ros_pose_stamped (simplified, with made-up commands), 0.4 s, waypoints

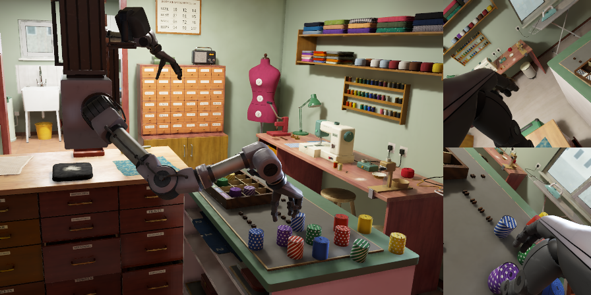R 584 -556 1009, 0 0 -100, 96 29 0, 59, tips 15 10 124, 24 84 126, 5 83 125, -11 40 66, -27 38 59. L 416 414 1378, 0 0 -100, -100 0 0, 96, tips 15 12 123, 26 -105 124, 5 -106 125, -16 -106 122, -40 -102 103. Base. Camera -53 -1673 1545, 34 91 -24, 94 -34 3
right_pose: {position: {x: 0.5837, y: -0.5558, z: 1.0091}, orientation: {x: -0.597, y: -0.802, z: -0.001, w: 0.002}}
right_gripper: {position: 0.0585}
right_thumb: {thumb_x: 0.0148, thumb_y: 0.0101, thumb_z: 0.1244}
right_index: {index_x: 0.0239, index_y: 0.0840, index_z: 0.1257}
right_middle: {middle_x: 0.0050, middle_y: 0.0832, middle_z: 0.1252}
right_ring: {ring_x: -0.0113, ring_y: 0.0403, ring_z: 0.0661}
right_little: {little_x: -0.0271, little_y: 0.0377, little_z: 0.0592}
left_pose: {position: {x: 0.4158, y: 0.4139, z: 1.3778}, orientation: {x: 0.707, y: -0.707, z: 0.001, w: 0.000}}
left_gripper: {position: 0.0960}
left_thumb: {thumb_x: 0.0150, thumb_y: 0.0120, thumb_z: 0.1231}
left_index: {index_x: 0.0259, index_y: -0.1054, index_z: 0.1244}
left_middle: {middle_x: 0.0050, middle_y: -0.1062, middle_z: 0.1253}
left_ring: {ring_x: -0.0161, ring_y: -0.1063, ring_z: 0.1217}
left_little: {little_x: -0.0397, little_y: -0.1020, little_z: 0.1032}
base: {forward: 0.0000, left: 0.0000, turn_left: 0.000}

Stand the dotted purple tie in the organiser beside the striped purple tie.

right_pose: {position: {x: 0.5826, y: -0.5717, z: 1.0027}, orientation: {x: -0.606, y: -0.795, z: -0.001, w: 0.001}}
right_gripper: {position: 0.0584}
right_thumb: {thumb_x: 0.0148, thumb_y: 0.0104, thumb_z: 0.1244}
right_index: {index_x: 0.0240, index_y: 0.0850, index_z: 0.1257}
right_middle: {middle_x: 0.0050, middle_y: 0.0833, middle_z: 0.1252}
right_ring: {ring_x: -0.0114, ring_y: 0.0403, ring_z: 0.0662}
right_little: {little_x: -0.0274, little_y: 0.0380, little_z: 0.0595}
left_pose: {position: {x: 0.4158, y: 0.4140, z: 1.3779}, orientation: {x: 0.707, y: -0.707, z: 0.000, w: 0.000}}
base: {forward: -0.0001, left: 0.0000, turn_left: 0.000}
